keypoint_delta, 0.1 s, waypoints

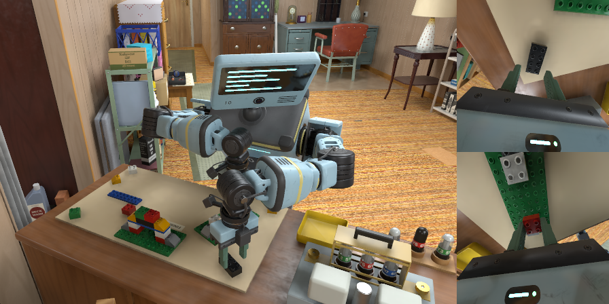R 25 615 852, -1 100 1, -72 -1 70, 30. L 15 622 622, -1 100 1, 82 0 57, 48. Base. Camera 682, 0 46 89, 100 0 0

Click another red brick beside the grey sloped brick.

R506512495479499521523500479 L500499501499501498499500498 B500501500
